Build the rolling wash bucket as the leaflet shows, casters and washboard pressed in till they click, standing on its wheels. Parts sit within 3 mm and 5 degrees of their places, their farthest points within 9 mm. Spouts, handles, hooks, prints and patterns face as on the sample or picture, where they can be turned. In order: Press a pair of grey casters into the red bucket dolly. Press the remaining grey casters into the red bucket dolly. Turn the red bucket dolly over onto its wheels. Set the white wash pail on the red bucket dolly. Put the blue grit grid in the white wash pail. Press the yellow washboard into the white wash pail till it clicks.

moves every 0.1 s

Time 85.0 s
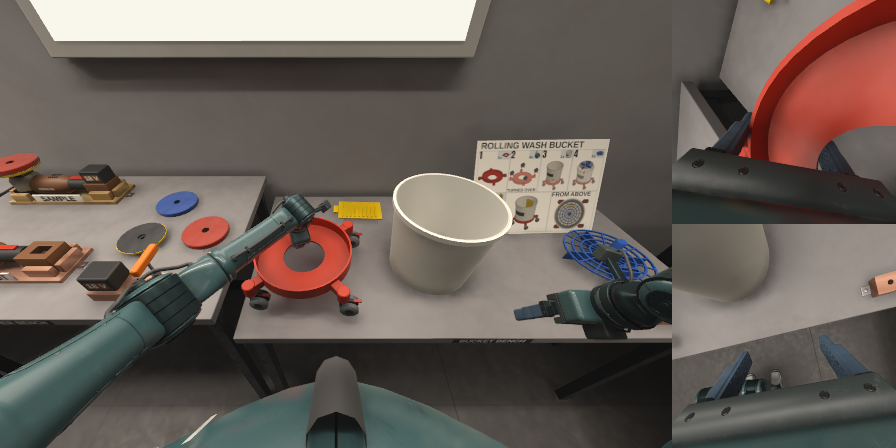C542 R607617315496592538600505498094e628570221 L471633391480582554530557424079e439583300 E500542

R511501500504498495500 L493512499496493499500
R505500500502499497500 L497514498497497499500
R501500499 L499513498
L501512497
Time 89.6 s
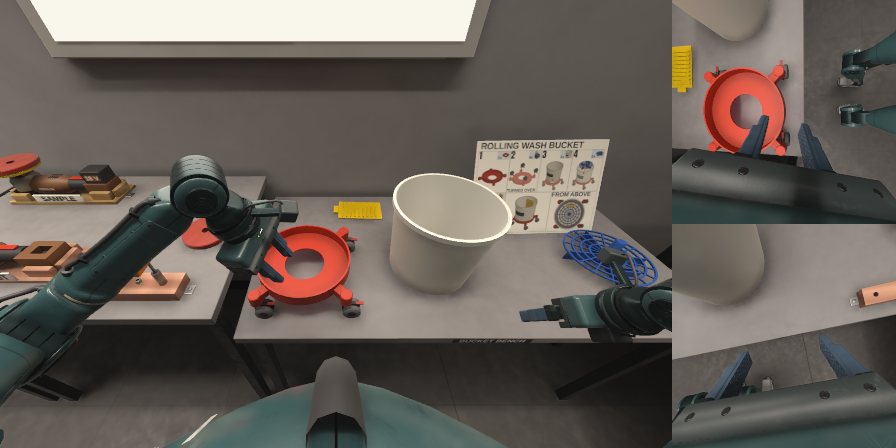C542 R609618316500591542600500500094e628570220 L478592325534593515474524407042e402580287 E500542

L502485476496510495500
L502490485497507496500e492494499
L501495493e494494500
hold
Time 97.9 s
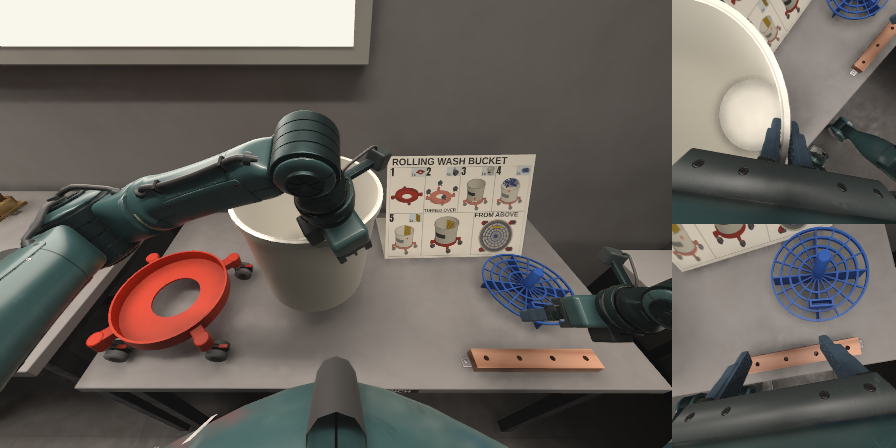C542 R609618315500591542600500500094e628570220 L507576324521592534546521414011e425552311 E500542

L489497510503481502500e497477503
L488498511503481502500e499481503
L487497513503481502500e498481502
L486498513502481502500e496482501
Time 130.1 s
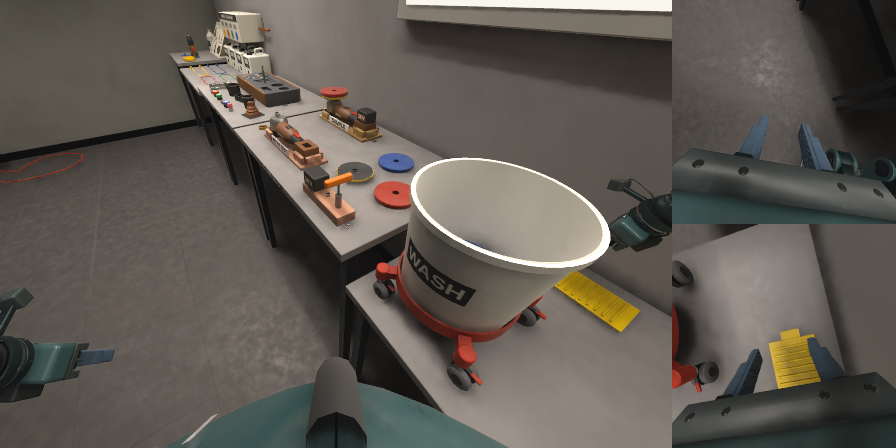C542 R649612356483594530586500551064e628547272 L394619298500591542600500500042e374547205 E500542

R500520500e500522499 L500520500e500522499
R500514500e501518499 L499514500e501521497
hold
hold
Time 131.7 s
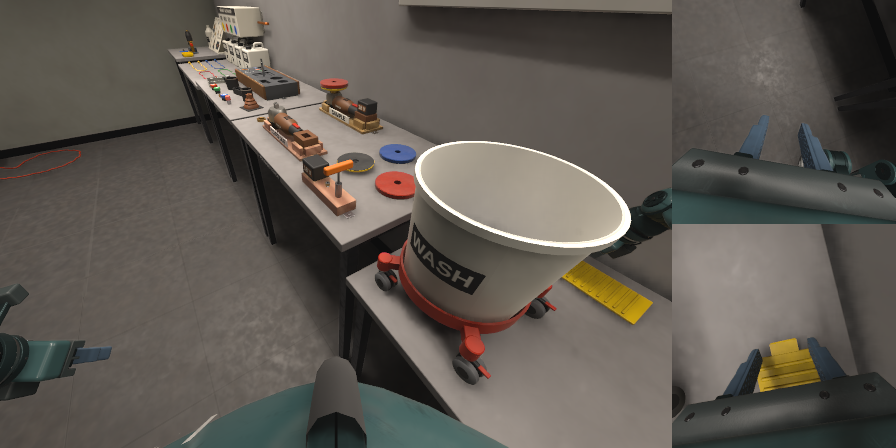C542 R649623360484594529587500550064e620554282 L394617298500591543600500500042e374547204 E500542

R498514505
R498509503
hold
R500502500
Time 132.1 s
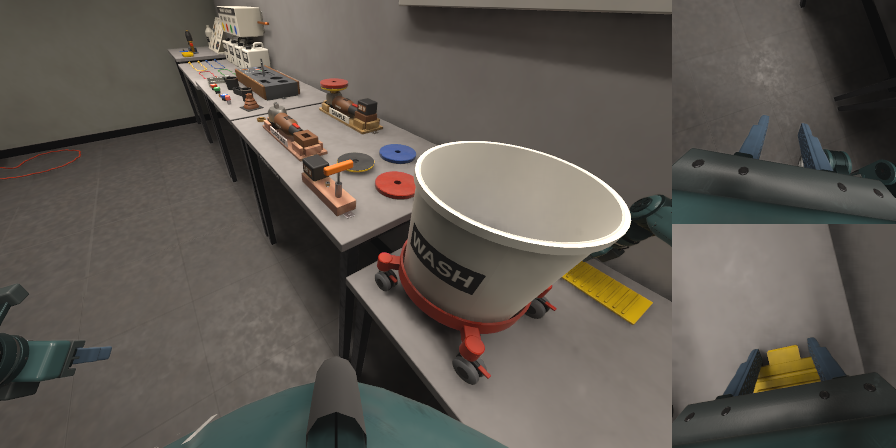C542 R648628362484594529587500550064e617557285 L394617298500591543600500500042e374547204 E500542

hold
R500501500500500499460
R500501500500500500460
R500501500500500500460
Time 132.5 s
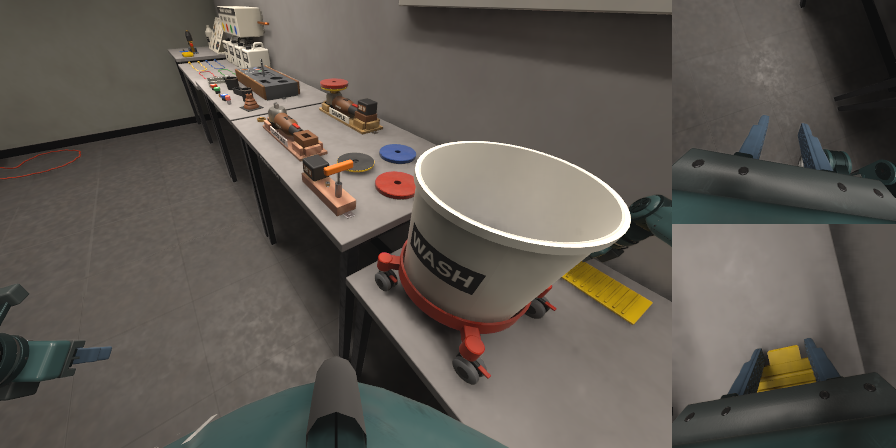C542 R648628362484594529587499550052e617557285 L394617298500590543600500500042e374547204 E500542

R500501501500500500460
R499501500500500500460
R500501500500500500490
R500501500500500500490
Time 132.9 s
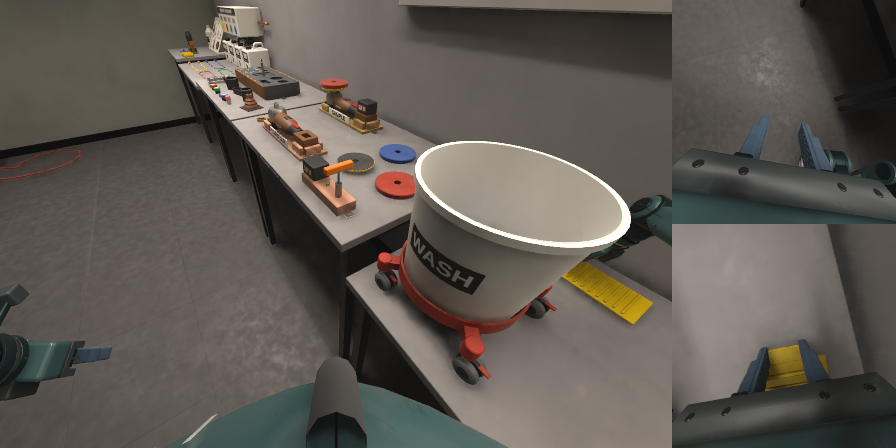C542 R648628362484594529587499550040e617557285 L394617298500591543600500500042e374547204 E500542

R500501500500500500490
hold
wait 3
R499501496499502500500 L502497501500500500490
R499500490499504500500 L504493503
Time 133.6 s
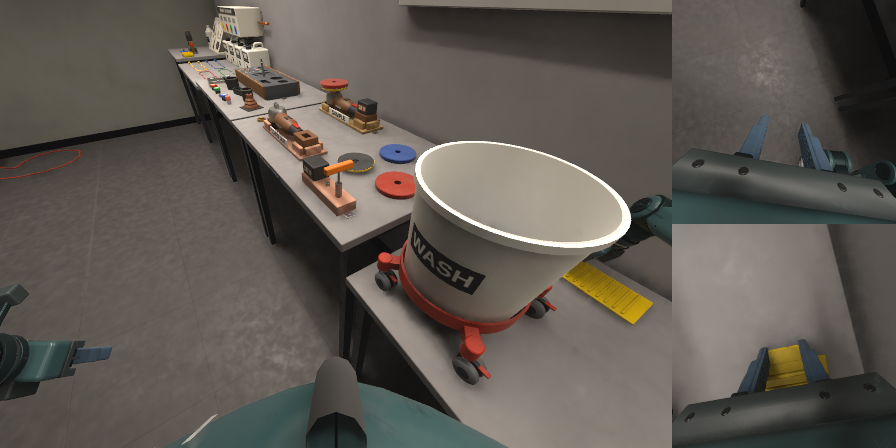C542 R648628361484594529587499549040e618556284 L395616298500591542600500500041e374547204 E500542

R498499480499508501500 L507487505499500499500
R498498472499511501500 L509481507498500499500
R496498465499514502500 L512476509498501498500
R495497460499515502500 L514473510498501498500
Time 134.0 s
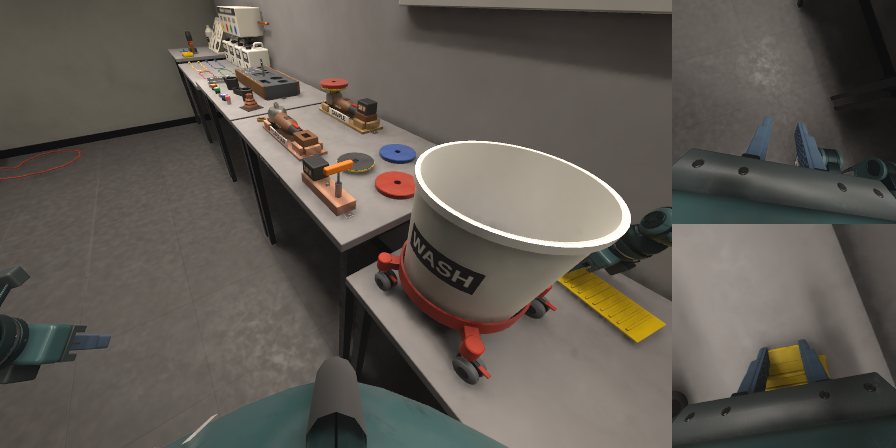C542 R647628351488594531593500536040e629552267 L398609300502591541600498499032e373546208 E500542

R495497457499516503500 L514472510e495502516
R495497457499517503500 L514471510498500499500
R494498457499517503500 L514471511498501498500
R494499456499517502500 L514472511498501498500
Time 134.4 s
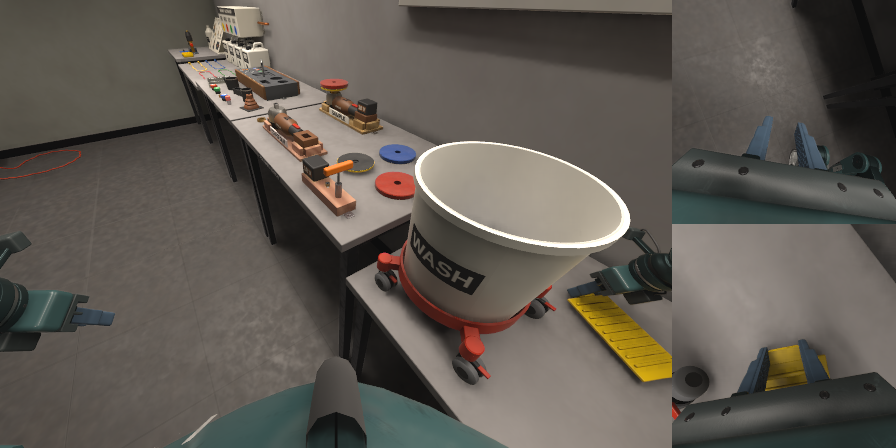C542 R645627333492594533599504512040e635544248 L404597305504592538600496498032e370546215 E500542

R494498455499517503500 L514472511498500498500
R495498456499518504500 L515471511498500498500
R496497459500517506500 L515471511498501498500
R496497463501515509500e498485469 L514472510498501498500
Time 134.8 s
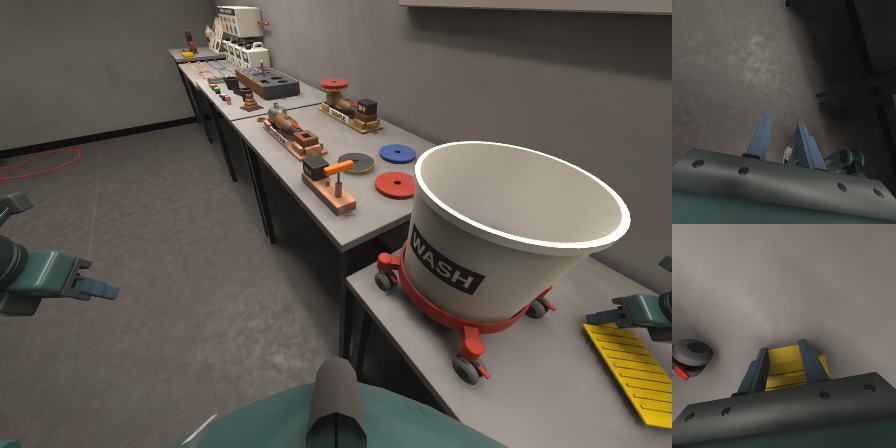C542 R643627316496594535599509487040e636535233 L410585309507593535600494498032e368543226 E500542

R497495468502512513500 L512475509498501498500
R498494473504510516500 L511478508
R500493477505509517500 L508484506499500499500
R501493480506508518500 L505490504
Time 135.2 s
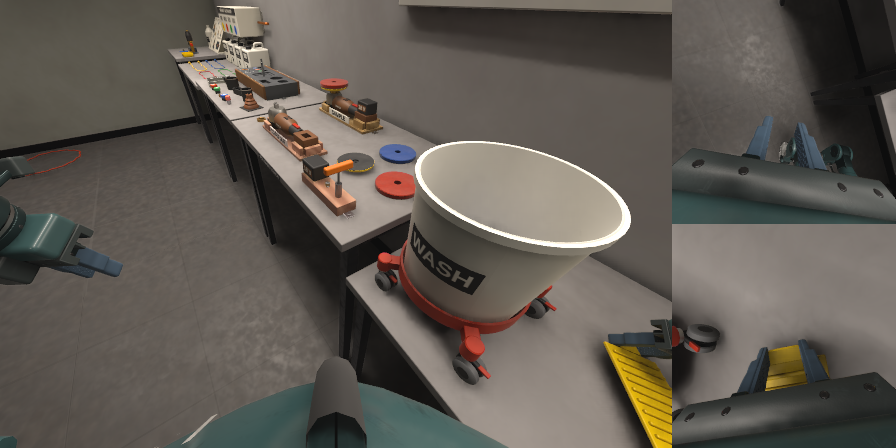C542 R642624304483589542591530473040e635531221 L415576312509594533600492497032e367540234 E500542

R501493481506507519500 L502496502
R501492480506507519500
R501492480507507518500e495511479 L500500500
R502492479508508518500e493518474
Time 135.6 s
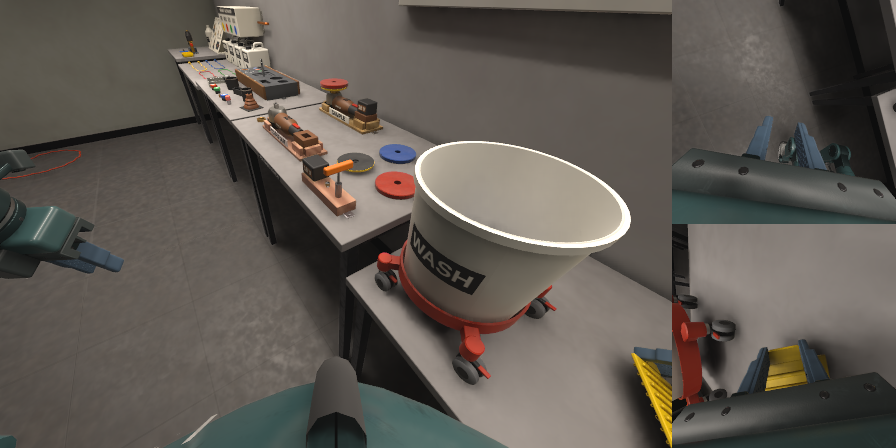C542 R643622296467580551579552468040e633534213 L415575313509594533600491497032e367540235 E500542

R502493479508508518500e490525472 Le500499500
R502494478508507518500e488530473
R502494478509507517500e485532473
R502494478509507516500e483533475
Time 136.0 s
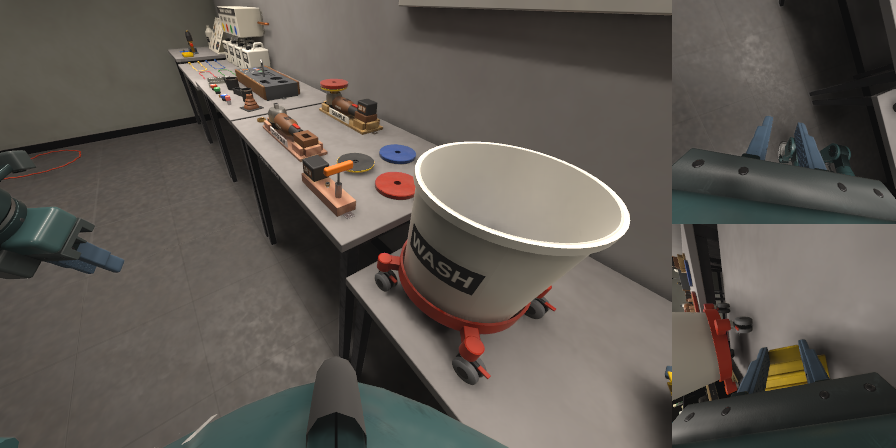C542 R644619286454561565557576469040e628546201 L415575313509594533600491497032e367539235 E500542

R501491481508507515500e484528479
R498489486506506514500e486522484
R491486495502505512500e488512486
R482486505497503511500e491507490
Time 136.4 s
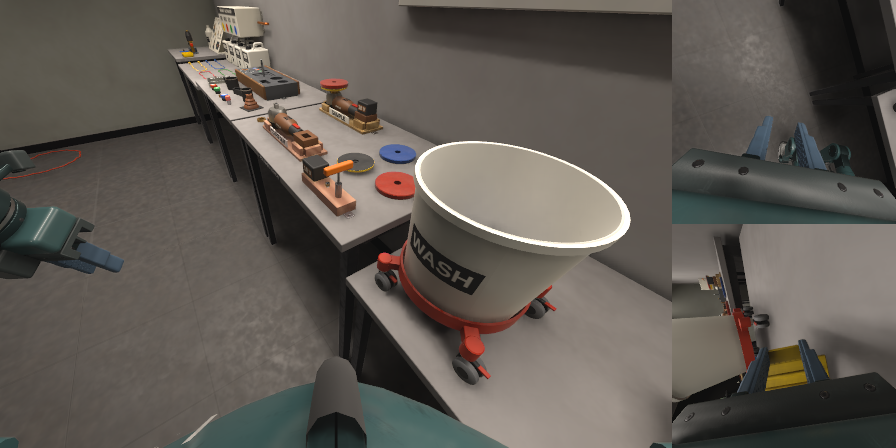C542 R643616280451546574540587472040e621555193 L415575313509594533600491497032e367539235 E500542

R472488517492502511500e495502494
R465490525488503511500e500497499
R461493527485503510500e503495502
R460495526485504510500
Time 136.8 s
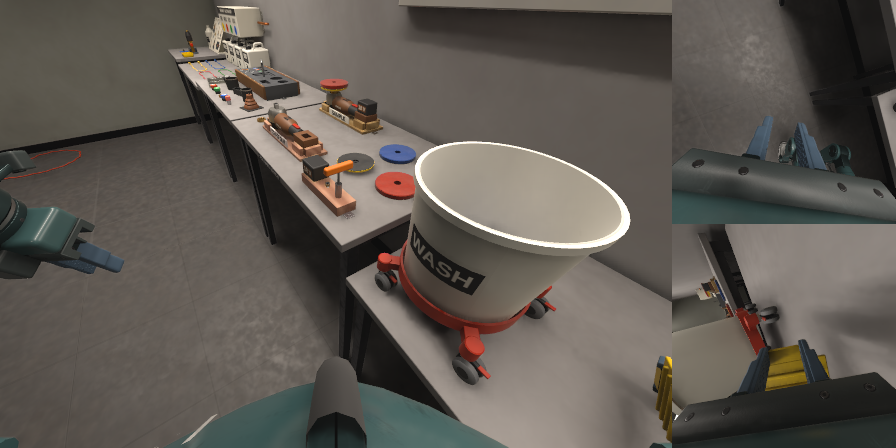C542 R629611289447548570523587457040e621555192 L415575313509594533600492497032e367539235 E500542

R462497524484505511500
R464497521484506511500
R468498517485506510500
R473498513487506508500
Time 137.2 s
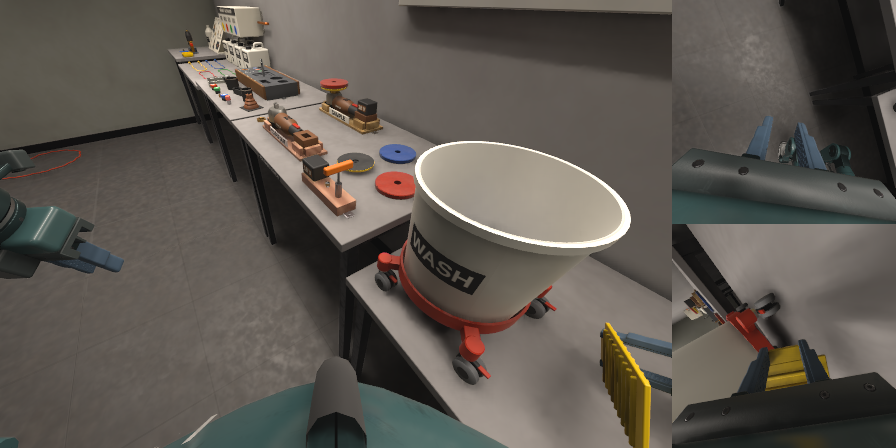C542 R614610298445555563507578438040e626547198 L415575313509594533600492497032e367539235 E500542

R481498509491505506500
R487499506494503504500
R494499502
hold
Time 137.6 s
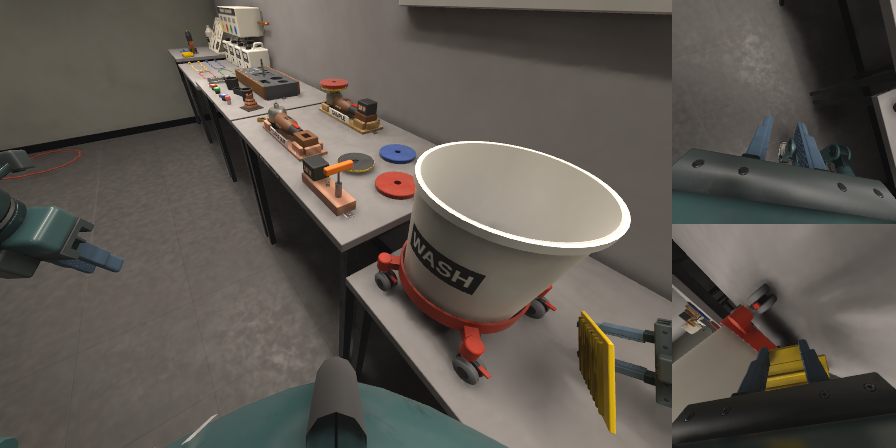C542 R608609301445558560499572431040e628543201 L415575313509594533600492497032e367539235 E500542

R500500499
R500500500
hold
R500495500e500497499 L500496500e501497500
R500488500e499490499 L500489500e500490501
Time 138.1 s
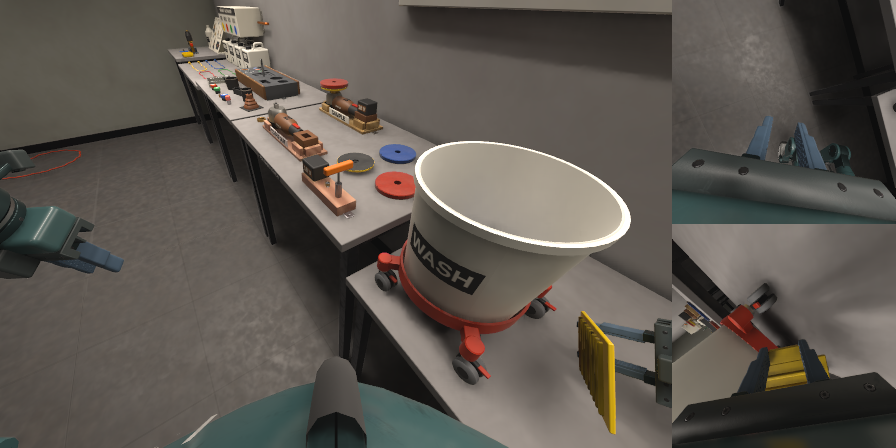C542 R608609301445558561499572431040e628543201 L415575313509594533600491497032e367539235 E500542

R500481500e499482499 L500481500e500483501
R500475500e499477499 L500474500e500478501
R500473500e499475499 L500473500e500477501
R500474500e500475499 L500475500e500476501
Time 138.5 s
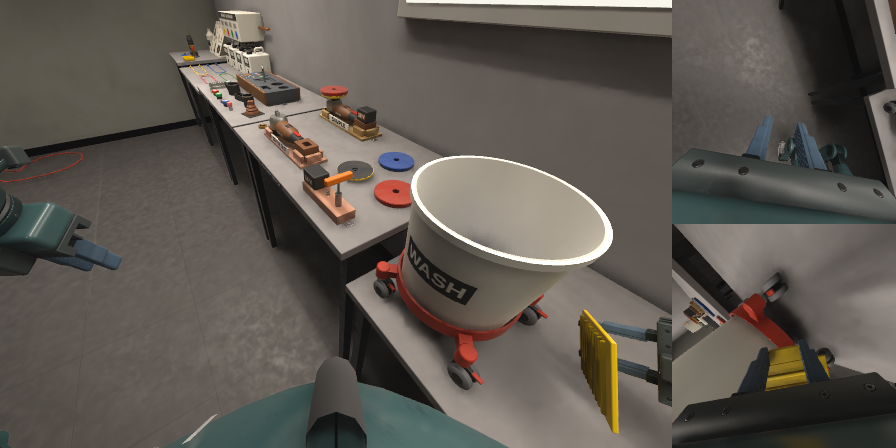C542 R608608301445558560499572431040e628544201 L415573313509594533600492497032e367540236 E500542

R500476500e500476500 L500477500e500476500
R500476500e500476500 L500477500e500476500
R500476500e500476500 L500476500e500476500
R500476500e500476500 L500476500e500476500
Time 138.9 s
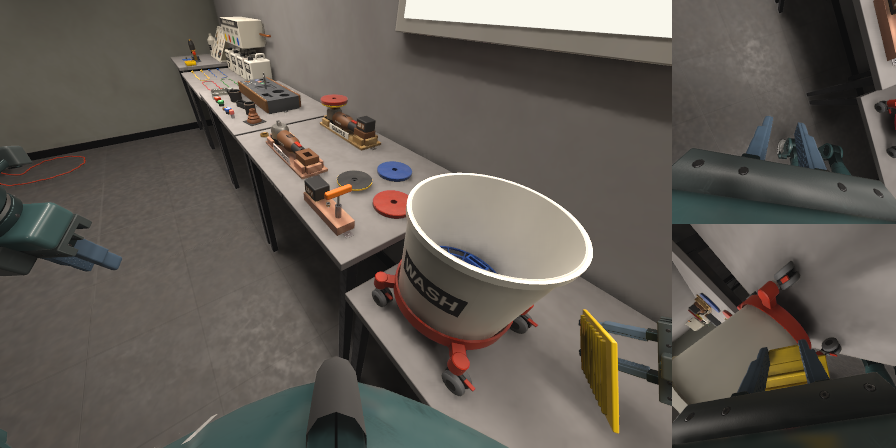C542 R608608301445558560499572431040e628543201 L415573313509594533600492497032e367540236 E500542

R500479500e500477500 L500479500e500477499
R500485500e501481502 L500485500e500480498
Le499489498
hold
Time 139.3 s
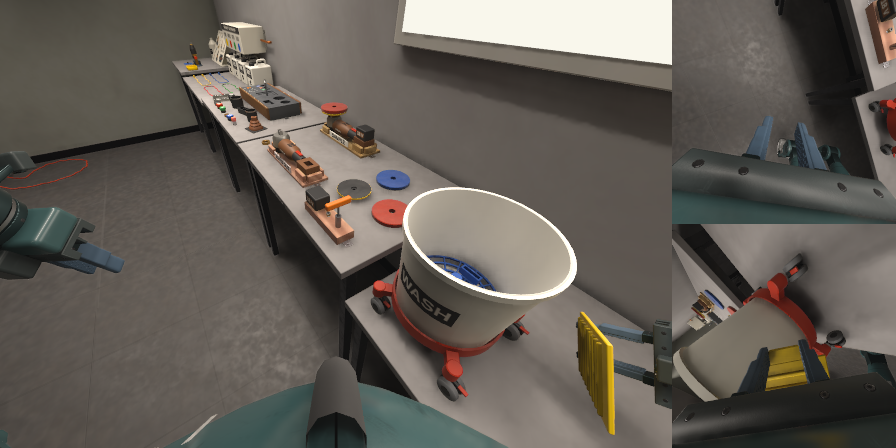C542 R608610301445558560499572431040e628544201 L415575313509594533600492497032e367540235 E500542

hold
hold
hold
B499500499
B497497490
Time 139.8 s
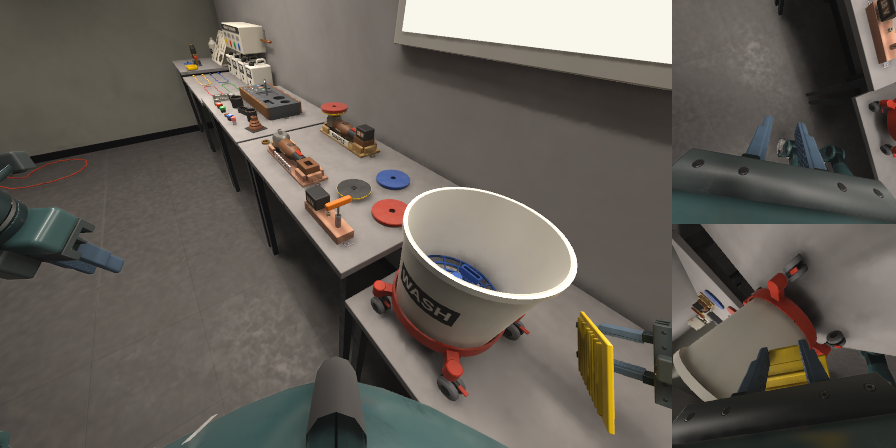C542 R608610301445558560499572431040e628544201 L415575313509594533600492497032e367540235 E500542

B491491475
B485485457
B479481443
B476479434
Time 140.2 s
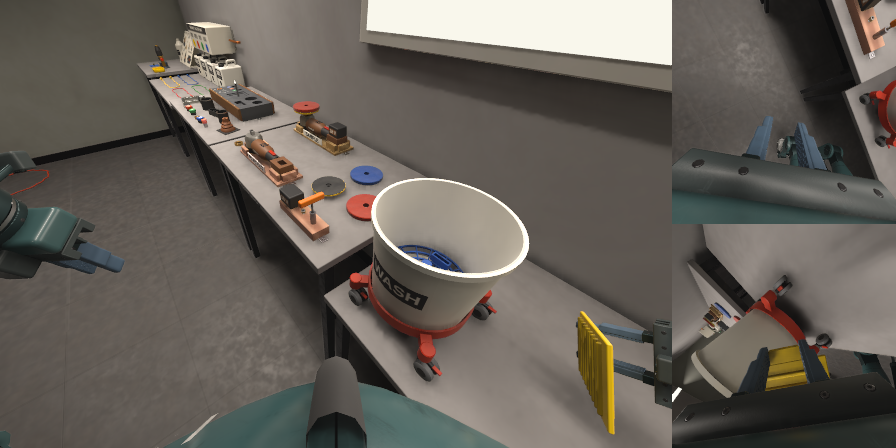C542 R608610301445558560499572431040e628544201 L415575313509594533600491497032e367540235 E500542

B474478431
B475479433
B479481441
R499499500 B484485454
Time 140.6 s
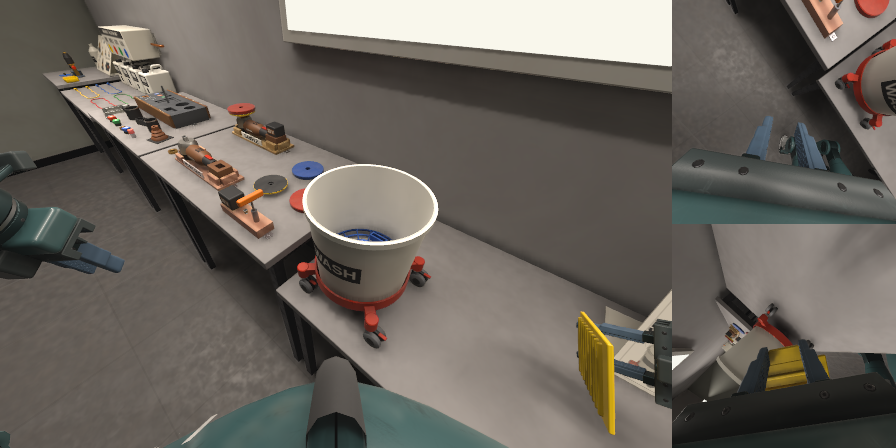C542 R608610301445557561499572431040e627544201 L415575313509594533600492497032e366540236 E500542

B490491472
B496496487
B499495488
B499488475
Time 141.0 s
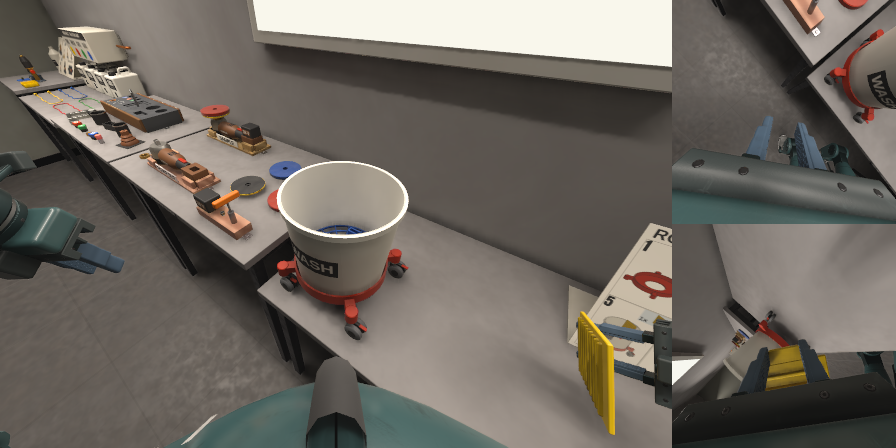C542 R608610301445558561499572431040e628544201 L415575313509594533600491497032e367540235 E500542

R501500500499501501500 B496479457
B494472443
R501500499500500501500 B492468434
B492468432
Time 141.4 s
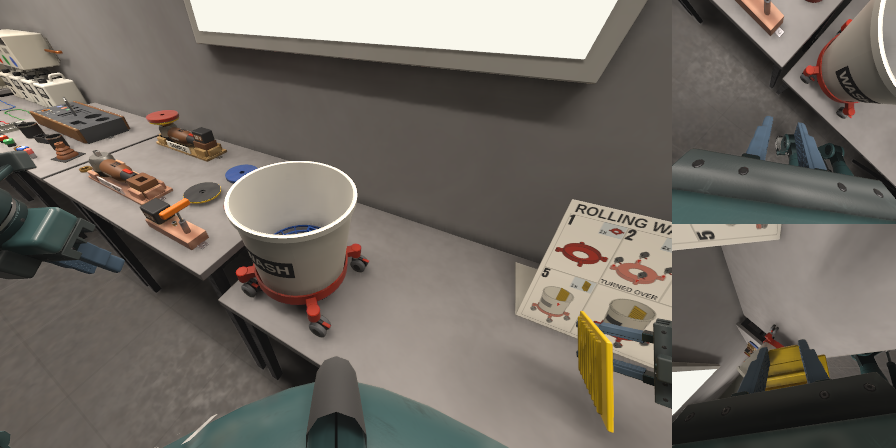C542 R608610301445558561499572430040e628544201 L415575313509594533600491497032e367540235 E500542

B493470435
B494473444
B496479457
B497487473
